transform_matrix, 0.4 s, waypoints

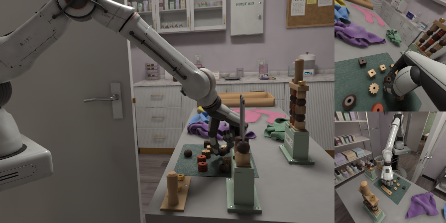R 719 -301 837, 3 13 -99, 96 -27 -1, 11, tips 21 42 176, 22 88 178, 9 61 101, -14 57 90, -30 56 80. Base. Camera -71 -904 1187, 65 74 -20, 74 -67 -5
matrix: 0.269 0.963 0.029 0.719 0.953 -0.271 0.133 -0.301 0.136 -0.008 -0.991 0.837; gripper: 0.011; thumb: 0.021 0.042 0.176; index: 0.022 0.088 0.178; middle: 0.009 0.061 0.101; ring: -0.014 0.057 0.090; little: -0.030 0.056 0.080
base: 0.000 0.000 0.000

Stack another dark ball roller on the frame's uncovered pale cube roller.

matrix: 0.270 0.963 0.029 0.694 0.954 -0.271 0.132 -0.332 0.135 -0.008 -0.991 0.922; gripper: 0.000; thumb: 0.022 0.056 0.172; index: 0.024 0.075 0.174; middle: 0.009 0.061 0.093; ring: -0.014 0.058 0.083; little: -0.030 0.058 0.076
